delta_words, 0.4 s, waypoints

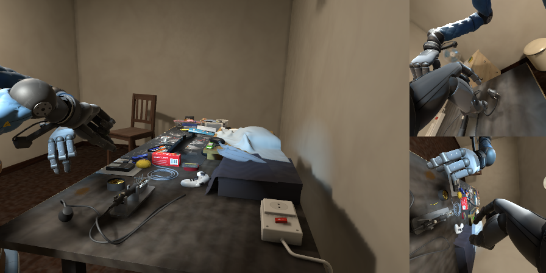R -232 164 646, 61 69 39, -29 -25 92, 14, tips 17 25 123, 25 66 124, 6 44 73, -13 40 66. L -394 260 714, 22 94 -27, -19 31 93, 27, tips 17 -17 124, 26 -76 125, 6 -44 75, -13 -40 67. Camera 390, 1 21 98, 100 -4 0

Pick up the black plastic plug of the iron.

R left 30 down 8 near 19 tipaway 6 ccw 20 tipright 6 open 4t500498500i500504500m500500501r500500502 L down 24 near 18 tipaway 8 cw 12 tipright 24t500500500i500500500m500500499r500501500
